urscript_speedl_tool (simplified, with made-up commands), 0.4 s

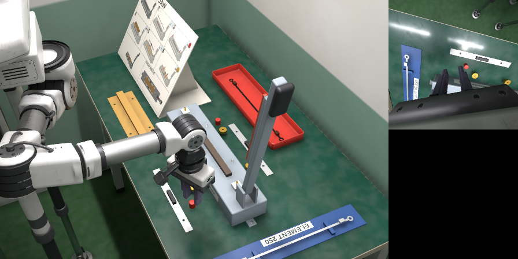R -35 937 747, 1 100 0, -78 1 62, 24. Base. Camera 1055, -2 69 73, 100 3 0

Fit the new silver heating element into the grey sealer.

speedl(in_tool([0.126, -0.201, 0.001, -0.01, 0.01, 0.74]), a=5)
rq_move(198)
set_base([0.000, 0.000, 0.000])
